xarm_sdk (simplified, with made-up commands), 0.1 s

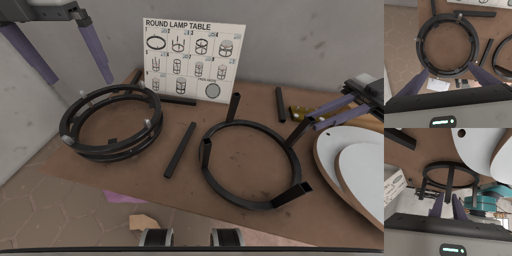R 425 -345 746, -16 86 -48, -98 -19 -1, 26. L 465 271 857, 0 0 -100, 0 -100 0, 128. Base. Head 0 50. Camera 147 0 1046, 64 0 -77, 0 -100 0
right.set_servo_cartesian([424.9, -345.2, 745.5, -179.4, 61.1, -78.7])
right.set_gripper_position(170)
left.set_servo_cartesian([465.4, 270.7, 857.3, -180.0, 0.0, 0.0])
left.set_gripper_position(850)
base.move(0.0, 0.0, 0.0)
head.move(0.0, 49.9)

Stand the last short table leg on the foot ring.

right.set_servo_cartesian([425.8, -345.1, 745.7, -179.3, 60.1, -78.8])
right.set_gripper_position(267)
left.set_servo_cartesian([465.4, 270.7, 857.4, -180.0, 0.0, 0.0])
head.move(-0.1, 49.9)
